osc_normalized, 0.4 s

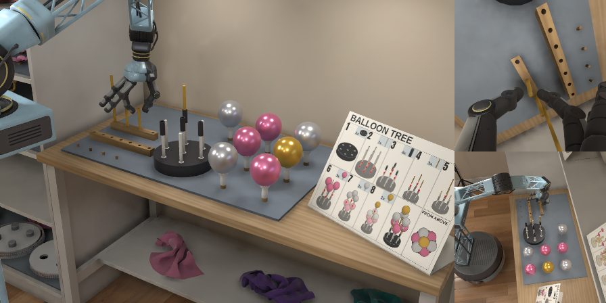R 753 283 119, -10 4 -99, -94 34 11, 25, tips 0 -25 176, 30 125 157, 0 23 178, -30 124 157. Camera -535 -1323 910, 67 61 -43, 68 -74 0

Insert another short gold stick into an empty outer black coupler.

[-0.003, -0.001, -0.028, 0.000, 0.000, 0.000, 0.85, 0.000, 0.025, 0.000, 0.000, 0.000, 0.000, 0.000, -0.035, 0.000, 0.000, 0.000, 0.000]
